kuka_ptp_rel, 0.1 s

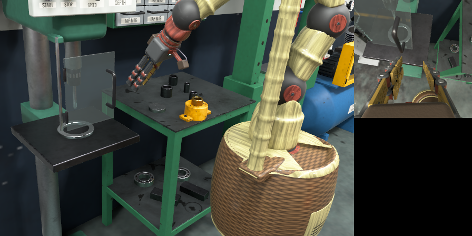R joints -53 -22 28 124 -44 32 76, 377 288 287, 54 10 -83, 20 -98 1, 45. Torso joints 274. Camera -432 970 667, 62 -66 -43, -70 -71 9

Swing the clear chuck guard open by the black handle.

PTP_REL {A1 -0.54, A2 0.28, A3 1.03, A4 -0.67, A5 -1.71, A6 -1.22, A7 1.56}
GRIP(44.4)
